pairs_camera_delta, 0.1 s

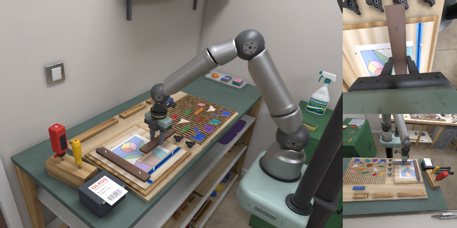R -62 110 1107, -9 85 51, 81 36 -46, 37. Base. Camera 762, 8 -86 -51

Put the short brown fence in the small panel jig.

position x=+19 y=+31 z=-46 rotation rx=-0.2 ry=+0.1 rz=-0.2 grip=-37 | base forward=+0 left=+0 turn_left=+0.0
